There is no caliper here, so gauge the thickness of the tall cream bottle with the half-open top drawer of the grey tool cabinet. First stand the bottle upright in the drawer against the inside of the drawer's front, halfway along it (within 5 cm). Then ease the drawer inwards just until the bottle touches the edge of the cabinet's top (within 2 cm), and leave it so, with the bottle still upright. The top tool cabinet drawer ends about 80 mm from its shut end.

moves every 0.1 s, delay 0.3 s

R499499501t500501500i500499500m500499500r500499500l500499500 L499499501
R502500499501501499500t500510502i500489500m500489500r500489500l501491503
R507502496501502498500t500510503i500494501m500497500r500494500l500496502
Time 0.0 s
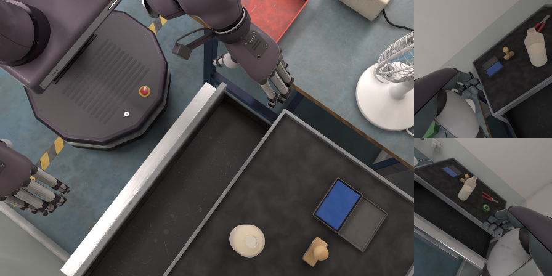C579 R428692278500600500580500440114t515476637i521609641m504609641r487610636l472611618e342638359 L524700321500600500420500560114t515524637i521391641m504391641r487390636l472389618e469641426

R516505490503504495500t500507502i500496500m500496500r500496500l500494501
R525509483505506492500t500508502i500498500m500499500r500497500l500497500
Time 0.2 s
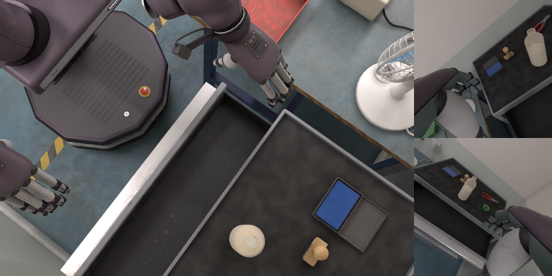C579 R428692278500600500580500440114t515476638i521608641m504609641r487609636l472610619e342638359 L524700321500600500420500560114t515524637i521391641m504391641r487390636l472389618e469641426

R535512475508508489500t500521503i500489501m500493500
R543515469510510486500t500499499i500497500m500495500
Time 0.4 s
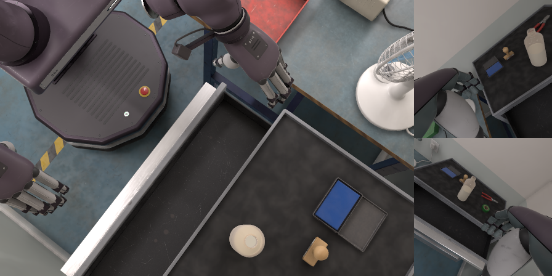C579 R430692276502600502579499438103t515485640i521602641m504604641r487603636l472605621e344638357 L524700321500600500420500560114t515524637i521391641m504391641r487390636l472389618e469641426

R549518466511512484500t500507501i500496500
R552519466511513483500t500487497i500504499
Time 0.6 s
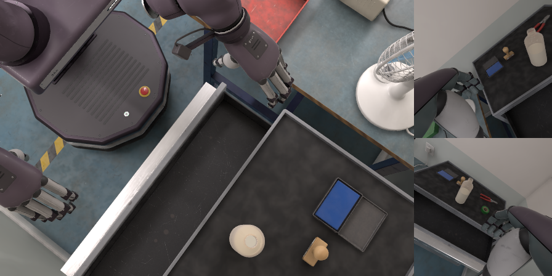C579 R436694272508599506576498435093t515492641i521599641m504601641r488600636l472602621e347637352 L524700321500600500420500560114t515524637i521391641m504391641r487390636l472389618e469641426

R553520466511513483500i500502499
R553520467511513483500
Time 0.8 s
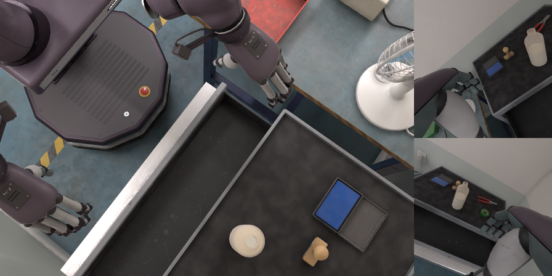C579 R442697268515598511572496431088t515494642i521596642m504598641r488599636l472602621e350637348 L524700321500600500420500560114t515524637i521391641m504391641r487390636l472389618e469641426

R553521468511513483500
R554521469511513483500
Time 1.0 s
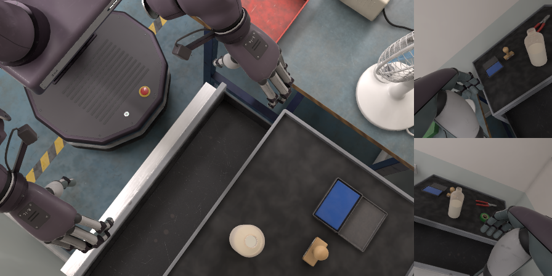C579 R455701261528594517565495424094t515488640i521598641m504598641r488599636l472602621e359637337 L524700321500600500420500560114t515524637i521391641m504391641r487390636l472389618e469641426

R555522471511513483500
R556522472511513483500
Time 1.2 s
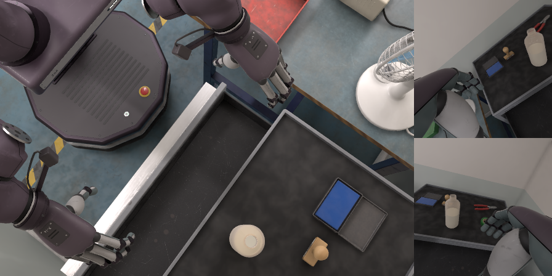C579 R465704255538590521558494419098t515485639i521598640m504598641r488599636l472602621e365639330 L524700321500600500420500560114t515524637i521391641m504391641r487390636l472389618e469641426

R556523475511513483500
R557523477510513483500
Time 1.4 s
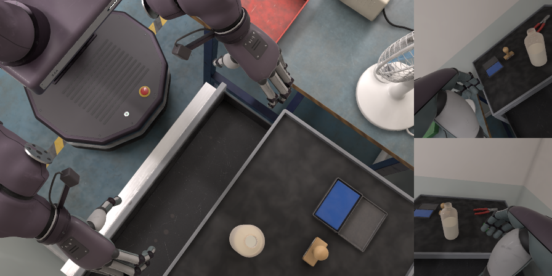C579 R475708250549584524551495414098t515485639i521598640m504598641r488599636l472602621e372641323 L524700321500600500420500560114t515524637i521391641m504391641r487390636l472389618e469641426

R554523482509512485500
R550521487507510488500
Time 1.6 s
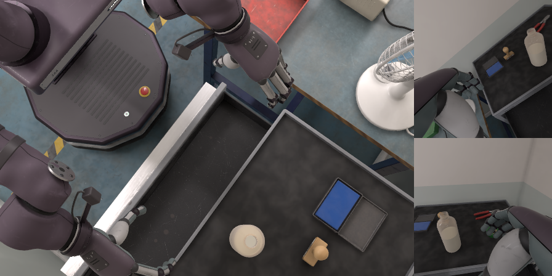C579 R482711246556579525546496411098t515485639i521598640m504598641r488599636l472602621e375643320 L524700321500600500420500560114t515524637i521391641m504391641r487390636l472389618e469641426

R540516493505507492500
R529511498503504495500
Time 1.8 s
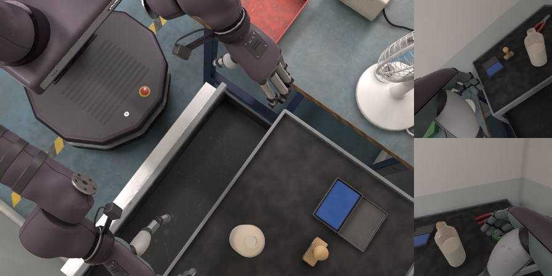C579 R493715242565572526539497408098t515485639i521598640m504598641r488599636l472602621e382647314 L524700321500600500420500560114t515524637i521391641m504391641r487390636l472389618e469641426

R518506501501502497500
hold
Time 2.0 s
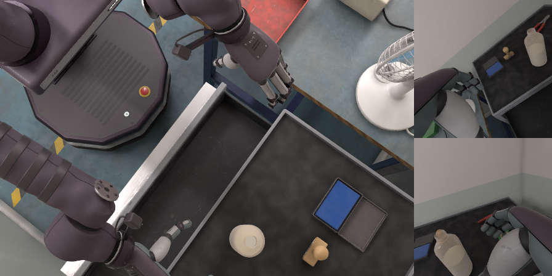C579 R501718239571566525534499406098t515485639i521598640m504598641r488599636l472602621e388651310 L524700321500600500420500560114t515524637i521391641m504391641r487390636l472389618e469641426

hold
hold
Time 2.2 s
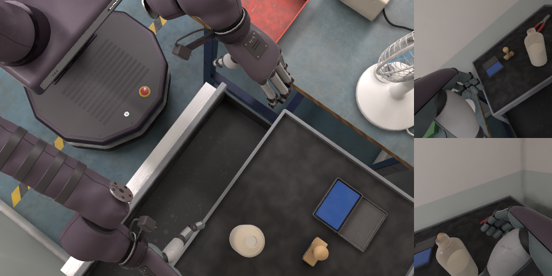C579 R507720239573564525532500405098t515485639i521598640m504598641r488599636l472602621e394654308 L524700321500600500420500560114t515524637i521391641m504391641r487390636l472389618e469641426

hold
hold
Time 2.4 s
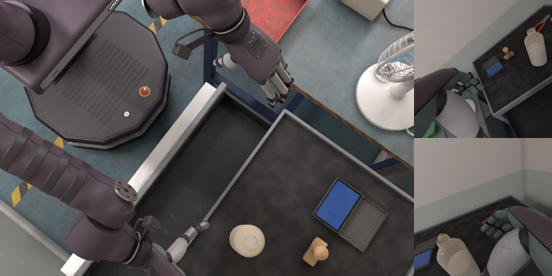C579 R508721239574563524531500405098t515485639i521598640m504598641r488599636l472602621e394654308 L524700321500600500420500560114t515524637i521391641m504391641r487390636l472389618e469641426

hold
R499498502
R499497502
hold
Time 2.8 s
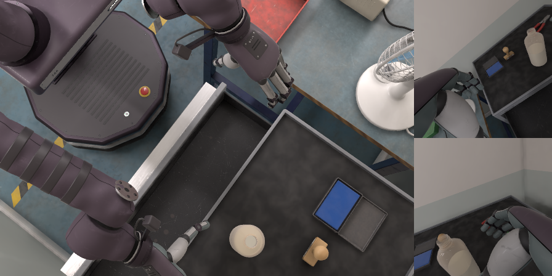C579 R508721239574563524531500405098t515485639i521598640m504598641r488599636l472602621e395654308 L524700321500600500420500560114t515524637i521391641m504391641r487390636l472389618e469641426

hold
hold
R503501502501500498500
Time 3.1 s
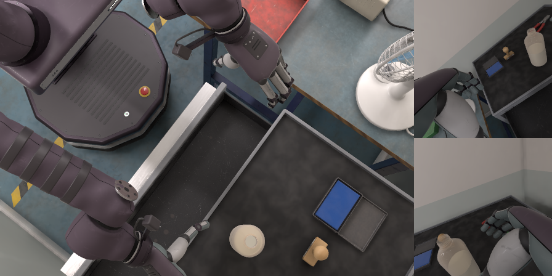C579 R508720239574563524531500405098t515485639i521598640m504598641r488599636l472602621e395654308 L524700321500600500420500560114t515524637i521391641m504391641r487390636l472389618e469641426

R507503503501500496500t500502500i500499500r500497500l500498500
R514508505502500493500t500507502i500496501m500498500
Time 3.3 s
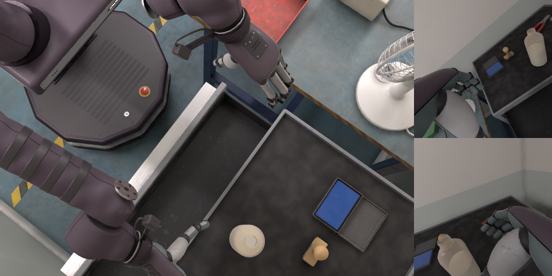C579 R508720239574563524531500405098t515485639i521598640m504598641r488599636l472602621e395654309 L524700321500600500420500560114t515524637i521391641m504391641r487390636l472389618e469641426

R520511507503500491500t500505500i500495500m500495500r500496500l500495500
R525515509504500488500t500508501i500496500m500498500r500497500l500497500
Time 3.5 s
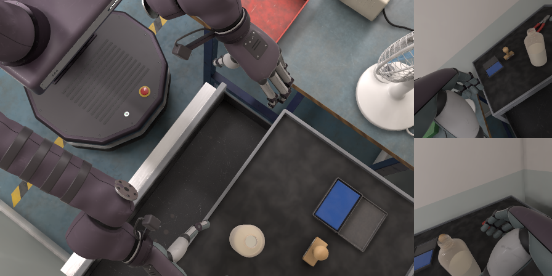C579 R508721239574562525531500405098t515485639i521598640m504598641r488599636l472602621e395654308 L524700321500600500420500560114t515524637i521391641m504391641r487390636l472389618e469641426

R528516511504500487500t500501499i500497500m500496500r500496500l500496500
R528515510504501488500t500502500i500498500m500498500r500496500l500497500
